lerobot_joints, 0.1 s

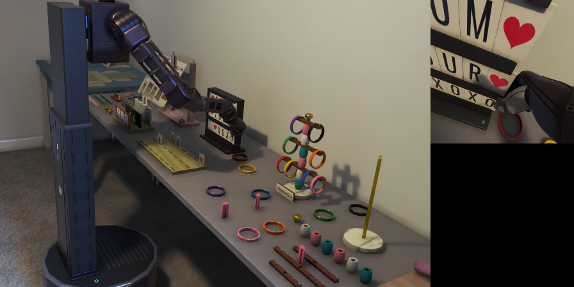R joints 30 28 -43 64 39 -33 36, 578 -167 80, 6 36 -93, 99 -14 1, 0, tips 12 31 105, 14 46 105, 6 37 55, -8 35 49, -18 35 45. Torso joints 783. Base. Camera -498 -1739 738, 49 80 -35, 86 -51 6
{"j1.pos": 30.5, "j2.pos": 28.4, "j3.pos": -42.8, "j4.pos": 63.8, "j5.pos": 39.1, "j6.pos": -33.3, "j7.pos": 36.4, "grip.pos": 0, "thumb_x.pos": 12.4, "thumb_y.pos": 31.1, "thumb_z.pos": 104.7, "index_x.pos": 13.6, "index_y.pos": 46.0, "index_z.pos": 105.4, "middle_x.pos": 5.6, "middle_y.pos": 37.4, "middle_z.pos": 55.1, "ring_x.pos": -8.1, "ring_y.pos": 34.7, "ring_z.pos": 49.4, "little_x.pos": -18.1, "little_y.pos": 34.5, "little_z.pos": 44.7, "t1.pos": 783.3, "forward.pos": 0.0, "left.pos": 0.0, "turn_left.pos": 0.0}

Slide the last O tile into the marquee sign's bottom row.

{"j1.pos": 30.5, "j2.pos": 28.8, "j3.pos": -42.9, "j4.pos": 63.7, "j5.pos": 40.0, "j6.pos": -33.0, "j7.pos": 35.7, "grip.pos": 9, "thumb_x.pos": 12.4, "thumb_y.pos": 24.1, "thumb_z.pos": 104.7, "index_x.pos": 12.6, "index_y.pos": 55.0, "index_z.pos": 105.4, "middle_x.pos": 5.5, "middle_y.pos": 36.4, "middle_z.pos": 58.1, "ring_x.pos": -8.1, "ring_y.pos": 34.7, "ring_z.pos": 51.4, "little_x.pos": -18.1, "little_y.pos": 34.5, "little_z.pos": 45.7, "t1.pos": 783.2, "forward.pos": 0.0, "left.pos": 0.1, "turn_left.pos": 0.0}
